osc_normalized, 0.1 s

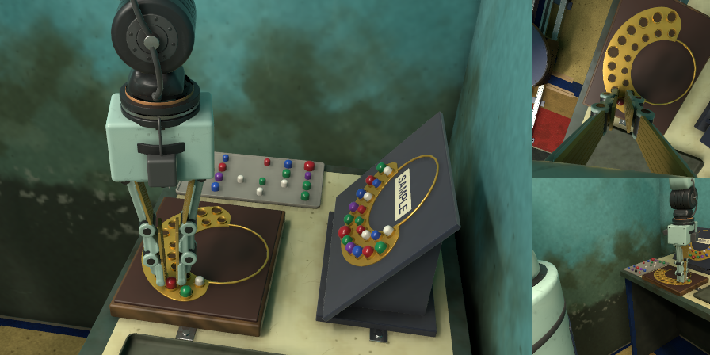R 724 161 58, 0 0 -100, 97 26 0, 13. Camera 933 -467 639, -11 83 -55, 99 15 3

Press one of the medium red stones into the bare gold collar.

[-0.001, 0.001, -0.025, 0.000, 0.000, 0.000, 0.99]
